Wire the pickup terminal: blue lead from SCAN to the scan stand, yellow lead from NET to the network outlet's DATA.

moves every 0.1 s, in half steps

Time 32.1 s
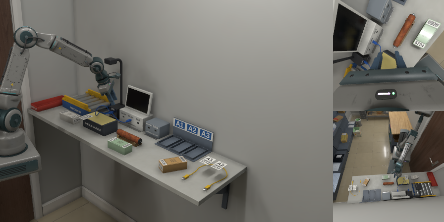C522 R441677699535591520487526404036e344586662

B500500426
R500500498 B500500421
B500500419
B500500419
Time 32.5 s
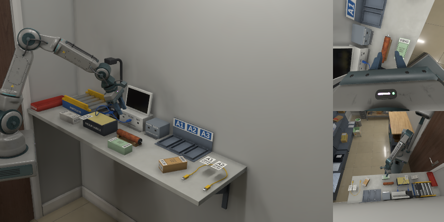C522 R456677667539591512465526410036e352586654

B500500422
B500500425
B500500431
B500500439
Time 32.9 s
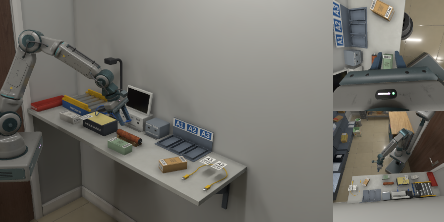C522 R462677635540591503447526419036e358586644

B500500449
B500500459
R501498502 B500500470
B500500482
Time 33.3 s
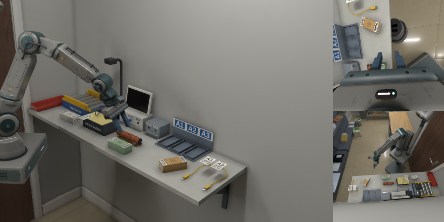C522 R463677618541591499438527426036e361586638

R499500503 B502500492
R499500503 B509500490
B522500477
B536499458
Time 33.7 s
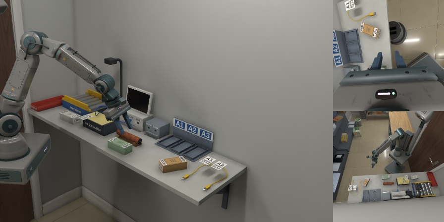C522 R468676612541591497435527429036e365586636

R507504495 B548497444
B557496434
B562496431
B563496431
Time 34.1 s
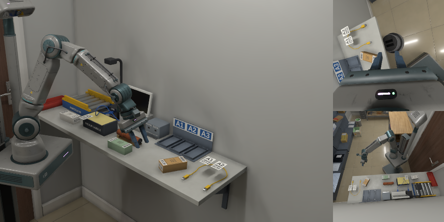C522 R488677579539591489422526443036e390586624

R499500498 B561496433
Re502502506 B555497438
B547497448
B535498461
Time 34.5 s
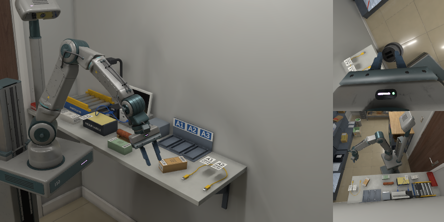C522 R500677546536591482413526458036e413587608

R497498503 B522499476
hold
R498496507
hold
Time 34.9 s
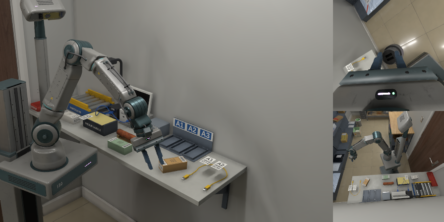C522 R501677543536591482412526460036e418587604

hold
hold
hold
B500500500
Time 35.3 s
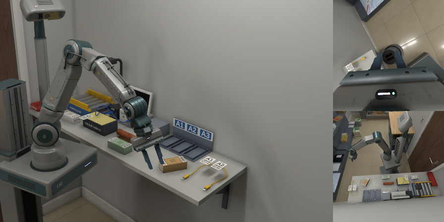C522 R501677542536591481412526460036e418587604

E509501
E532505
E565510
E599516
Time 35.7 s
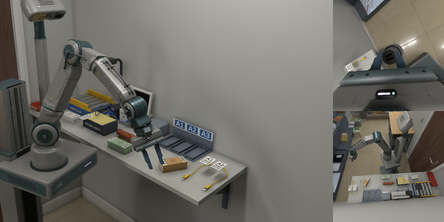C522 R501677542536591481412526460036e418587604

E626520
E641522
E642522
E629520
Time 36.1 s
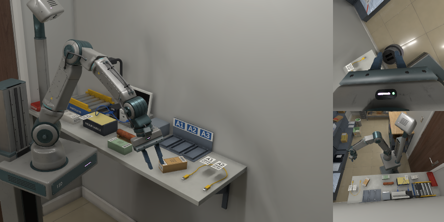C522 R501677542536591481412526460036e418587604

E603517
E568511
hold
hold
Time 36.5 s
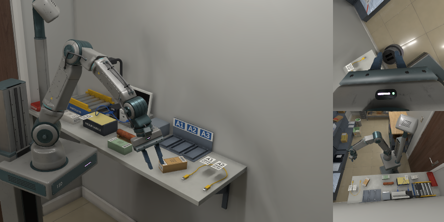C522 R501677542536591481412526460036e418587604

hold
hold
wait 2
R507506510
R514512525501504502500
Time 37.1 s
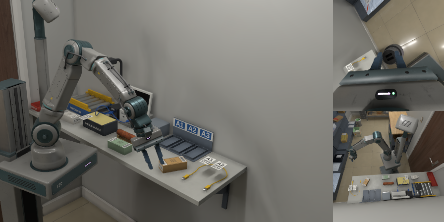C522 R502677543536591481412527460036e418587604

R525520543505514505500
R532526555506524508500
R533530559507530510500
R533530559507532512500
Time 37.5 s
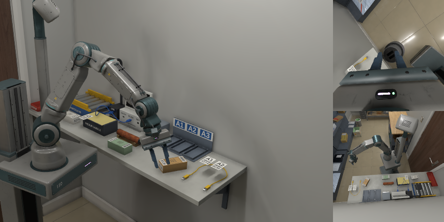C522 R508682554528594480406523474036e425591612

R532530557505534512500
R534530557505536512500
R533528559503536511500
R531528559503536511500
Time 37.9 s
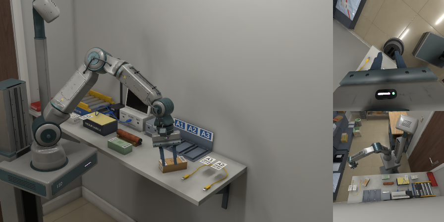C522 R515688566514596478401515500036e436600623

R531528559501534511500
R532528557501534511500e546558544
R532528557499536510500
R532528557497536510500
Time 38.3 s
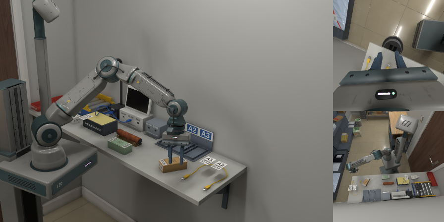C522 R521694578501597476404507526036e446612632

R532526557497534510500
R532526557497534510500
R532528557495536509500
R532528557493534510500
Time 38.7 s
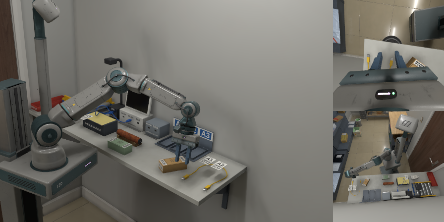C522 R527699589489596475412502547036e455626636

R534528557493532509500
R534526557494528507500
R527522545495518505500
R518516532497508503500
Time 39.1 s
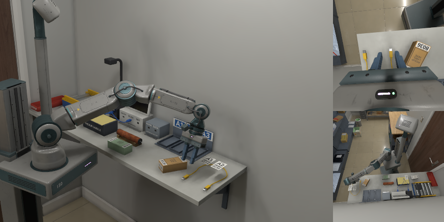C522 R535705602477593473425500566036e463640635

R508506515
R503500505
R500500500
hold
R500502500
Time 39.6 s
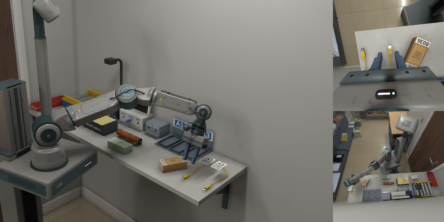C522 R536706604476593473425500567036e464642635

R498510499
R498524499
R496546501
R495564503501498498500
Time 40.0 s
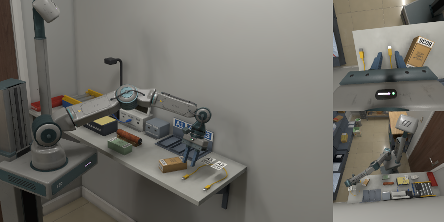C522 R536712604476593473425500567036e464644636

R495566503
R496558501500498500500e502528513
R496546499
R500534500
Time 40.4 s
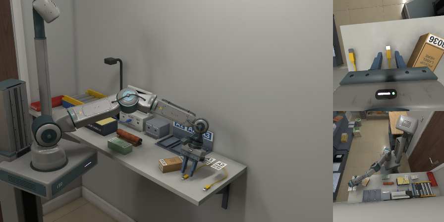C522 R535724605476593473425500566036e465649638

R500522500
R501516498
R500508500
hold
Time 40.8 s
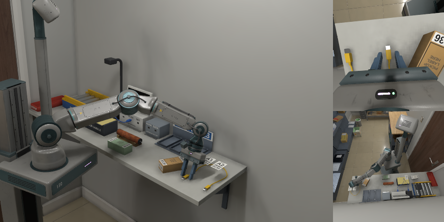C522 R535727605477593473425500566036e465651638

hold
R500504500500500500464
hold
hold
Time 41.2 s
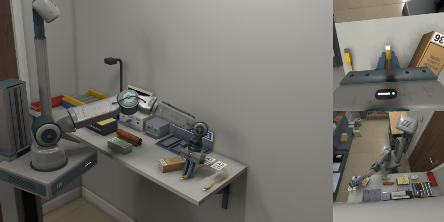C522 R535727605477593473424500566013e465651639

hold
R499498498
R499484498
R497458497
R495430496500498500500
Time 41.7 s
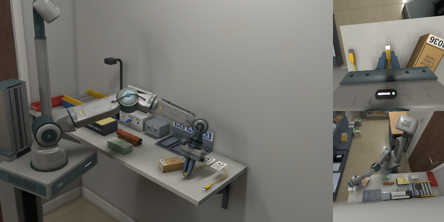C522 R534722604477593473424500565013e464648639

R496416499505492495500
R501412504510482488500
R502418509513476485500
R505428510513474483500
